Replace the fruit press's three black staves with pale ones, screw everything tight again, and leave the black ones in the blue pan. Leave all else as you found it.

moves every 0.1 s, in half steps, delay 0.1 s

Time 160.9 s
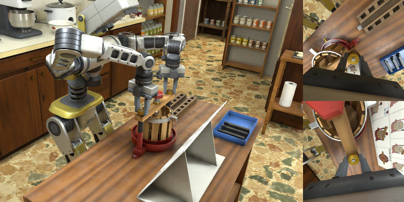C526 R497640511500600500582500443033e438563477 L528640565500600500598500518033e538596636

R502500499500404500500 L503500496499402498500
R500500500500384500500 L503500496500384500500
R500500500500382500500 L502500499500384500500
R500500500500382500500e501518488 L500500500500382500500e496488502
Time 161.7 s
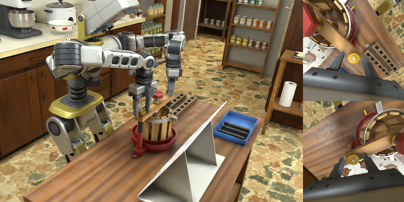C526 R498640511500600500560500580056e438572472 L529640565500600500485500599056e538593635

R500500500500382500500 L500500500499382498500e497484504
R500500500500382500500 L500500500499382498500
R500500500500382500500 L498500501500382500500
R500500500500382500500e502514495 L498500501498382501500
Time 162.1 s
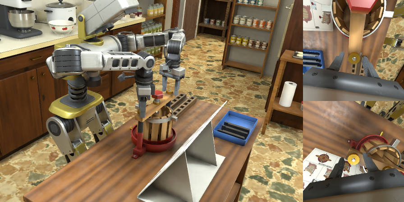C526 R498640511500600500478500598056e439576470 L529640565500600500415500553056e537591636

R500500500500382500500 L500500500500384500500
R500500500500382500500 L500500500500384500500
R500500500500384500500 L502500499500382500500e496484502
R500500500500384500500 L500500500500382500500
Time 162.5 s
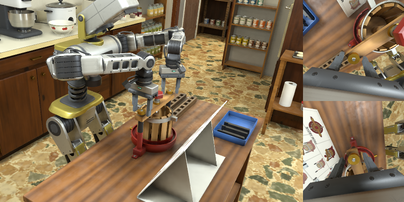C526 R498640511500600500411500546056e439580468 L529640565500600500405500470056e537589636

R500500500500382500500e501510497 L500500500500382500500
R500500500500382500500 L500500500500384500500
R500500500500382500500 L500500500500384500500
R500500500500382500500 L500498500500382500500
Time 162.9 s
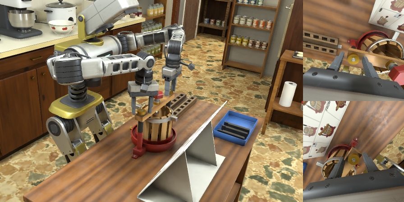C526 R498639511500600500407500462056e439583468 L529640565500600500461500408056e536586636

R500500500500382500500e504508498 L500500500500382500500e494480501
R500500500500382500500 L500500500500382500500
R500500500500382500500 L498500501500384500500
R500502500498382501500 L500500500500384500500
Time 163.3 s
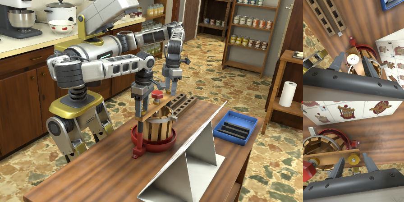C526 R498640511500600500480500402056e440586467 L529640565500600500555500416056e535582637

R500500500498392501500e502506499 L500500500500390500500
R500500500500432500500 L500500500500430500500
R500500500500474500500 L500500500500474500500
hold
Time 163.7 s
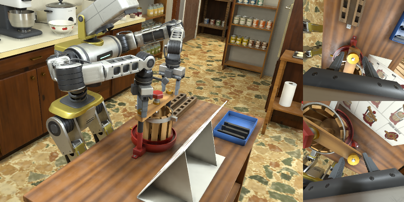C526 R498640511500600500531500405056e440587467 L529640565500600500589500455056e535580637

hold
R500500500500516500460 L500500500500516500460
R500500500500534500460 L500500500500534500460
R500500500500554500460 L500500500500554500460
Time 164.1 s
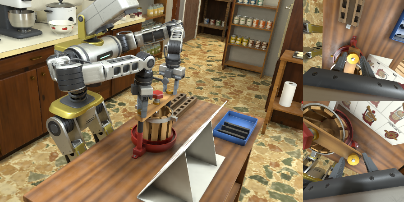C526 R497640511500600500520500402033e441587467 L529640565500600500584500445033e535581637

R500500500500572500490 L502500499500572500500
R500500500500594500490e496486502 L502500499500594500500e504508498
R500500500500610500490 L502500499500612500500
R500500500500618500500 L502500499500620500500
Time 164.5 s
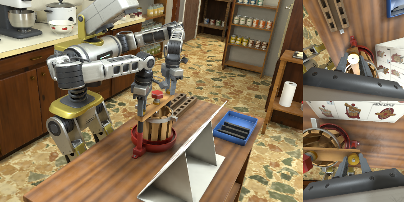C526 R497640511500600500456500410033e440585467 L529640565500600500532500405033e536583637

R500500500500622500500e496488502 L502500499500620500500
R500500500500622500500 L502500499500622500500
R500500500500622500500e498482505 L502500499500622500500
R500500500500622500500 L502500499500622500500
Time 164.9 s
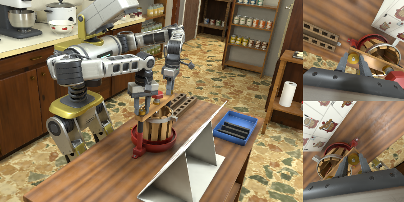C526 R497640511500600500406500467033e440584467 L529640565500600500456500410033e536586636

R500500500500622500500 L502500499500622500500e502508499
R500500500500622500500 L502500499500622500500
R500500500500616500500e496482505 L502500499500616500500
R502500499500588500500 L502500499500588500500
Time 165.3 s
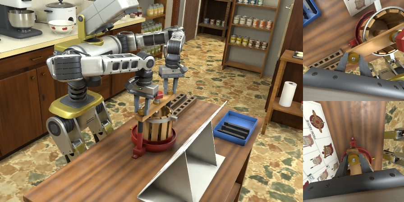C526 R497640511500600500415500553033e439580468 L528640565500600500403500478033e537588636

R502500499500558500500 L503500501500558500500
R502500499500544500500 L503500501500544500500
R502500499500540500500 L503500501500540500500
R502500499500540500500 L503500501500540500500
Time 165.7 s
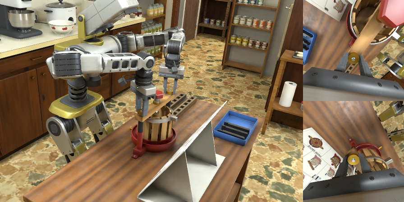C526 R497640511500600500446500584033e439578469 L528640565500600500402500522033e537590636

R502500499500546500500 L503500501500546500500
R502500499500574500500e498484505 L503500501500572500500
R502500499500600500500 L503500501500598500500
R502500499500598500500 L504500500500600500500
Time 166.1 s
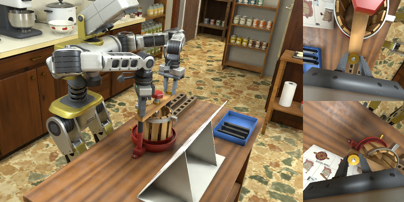C526 R497640511500600500499500600033e438575470 L528640565500600500429500570033e538592636

R502500499500586500500 L504500500500586500500e500502500
R502500499500578500500 L504500500500578500500
R502500499500576500500 L504500500500576500500
R502500499500576500500e500482509 L504500500500574500500
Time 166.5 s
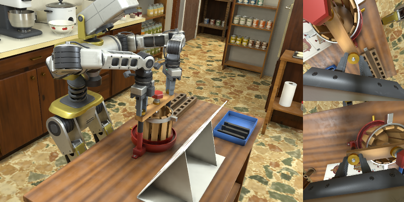C526 R497640511500600500556500583033e438573471 L528640565500600500482500598033e538593636

R502500499500574500500 L504500498500572500500
R502500499500558500500 L504500498500556500500
R500500500500538500500 L504500498499538498500
R500500500500492500500 L500500500500492500500
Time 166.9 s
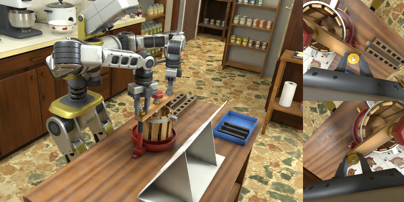C526 R498640510500600500583500556033e438571472 L529640565500600500519500598033e538594636

hold
hold
hold
hold
R500500500500528500500 L500500500500528500500
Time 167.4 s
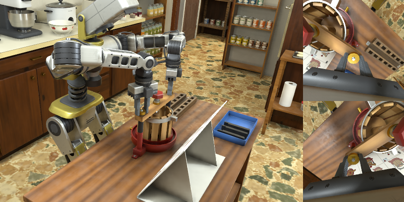C526 R498640510500600500580500560032e438571472 L529640565500600500513500599033e538594636

R500500500500558500500 L500500500500560500500
R500500500500578500500 L498500501500580500500
R500500500500580500490e499480512 L498500501500584500500
R500500500500570500490 L500500500500570500500
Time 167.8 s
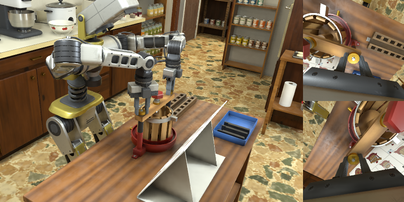C526 R497640510500600500596500529031e438570472 L529640565500600500546500589033e538595636

R502500499500554500490 L502500499500552500500
R502500499500532500490 L502500499500530500500
R502500499500514500490
R501500502500506500490 L500500500500506500500
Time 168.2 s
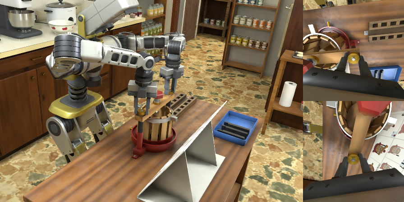C526 R497640510500600500600500492033e438567474 L529640565500600500576500565032e538596635

hold
hold
hold
hold
R501500502502534499500
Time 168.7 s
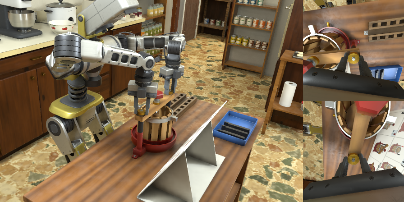C526 R497640510500600500600500491033e438567474 L529640565500600500576500565031e538596635

R501500502502562499500
R502500499500554500500
R502500499500532500500
R502500499500514500500
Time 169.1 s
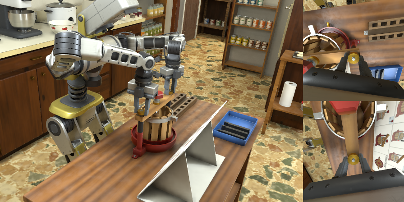C526 R497640510500600500591500459033e438566475 L529640565500600500576500565031e538596635

hold
hold
R502498499499500498518 L500500500500504500519
R502496499 L500496500
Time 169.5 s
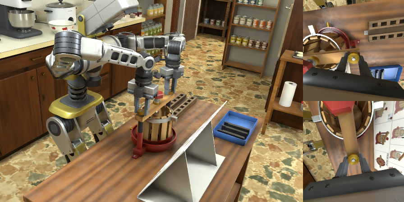C526 R497640510500600500590500455032e438565475 L529640565500600500577500564036e538596635

R500482500 L500484500
R498468501500498500504 L499466503500500500504
R496446500 L497444506e496466505
R483432498500500500512 L495428516500500500512e491450509
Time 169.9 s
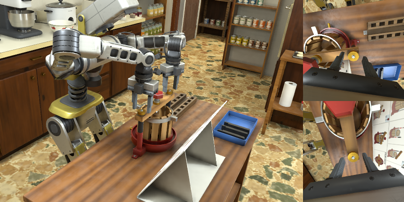C526 R497633510500600500590500456054e435563476 L528633565500600500577500564054e538593635

R451428492 L484426547e484438542
R414436486501500502504 L469432579500500500503e478446575
R394450483 L459450600
R392468484 L462470601
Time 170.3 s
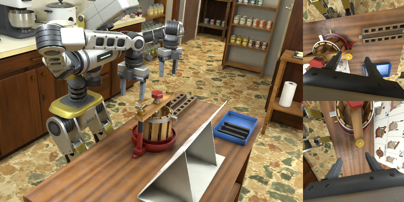C526 R485621508500600500590500456070e424561474 L524620577500600500577500563069e535583644

R417484487 L473486579
R446492492e449516493 L483494554
R475498495 L493500526
R492500497 L497502508
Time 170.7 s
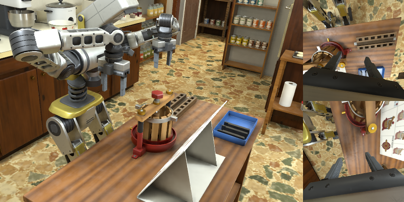C526 R469617506501600500590500456070e406566470 L518617592500600500577500563069e530584660

hold
R500500500
hold
hold
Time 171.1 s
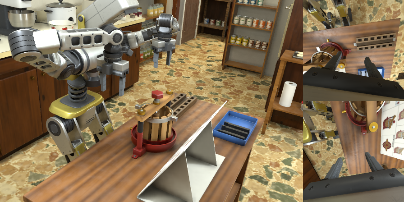C526 R469617506500600500590500456070e406566470 L518617592500600500577500563069e530584660

hold
hold
hold
hold
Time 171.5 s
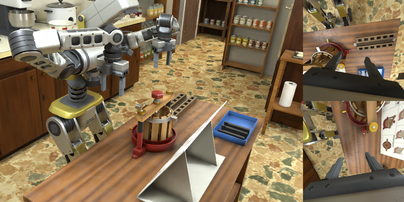C526 R469617506500600500590500456070e406566470 L518617592500600500577500563069e530584660

hold
hold
hold
hold
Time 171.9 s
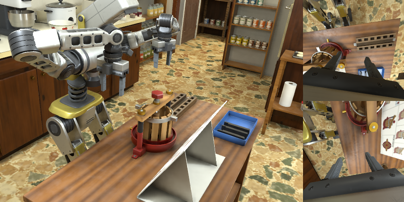C526 R469617506500600500590500456070e406566470 L518617592500600500577500563069e530584660

done
